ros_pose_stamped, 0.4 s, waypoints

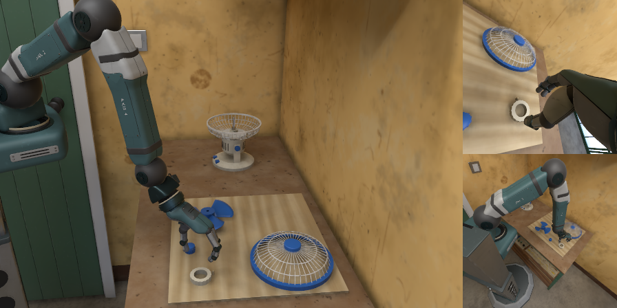R 353 -414 97, 0 -1 -100, 56 -83 1, 58, tips 15 10 124, 24 83 125, 7 84 125. Base. Camera -33 -1189 777, 47 77 -43, 85 -52 1
pose: {position: {x: 0.3535, y: -0.4139, z: 0.0975}, orientation: {x: 0.957, y: 0.290, z: 0.000, w: 0.003}}
gripper: {position: 0.0585}
thumb: {thumb_x: 0.0153, thumb_y: 0.0101, thumb_z: 0.1242}
index: {index_x: 0.0241, index_y: 0.0832, index_z: 0.1254}
middle: {middle_x: 0.0067, middle_y: 0.0839, middle_z: 0.1250}
base: {forward: 0.0000, left: 0.0000, turn_left: 0.000}

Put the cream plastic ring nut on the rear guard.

pose: {position: {x: 0.3554, y: -0.4157, z: 0.0238}, orientation: {x: 0.957, y: 0.290, z: 0.000, w: -0.001}}
gripper: {position: 0.0579}
index: {index_x: 0.0240, index_y: 0.0834, index_z: 0.1254}
middle: {middle_x: 0.0066, middle_y: 0.0834, middle_z: 0.1248}
base: {forward: -0.0001, left: 0.0000, turn_left: 0.000}
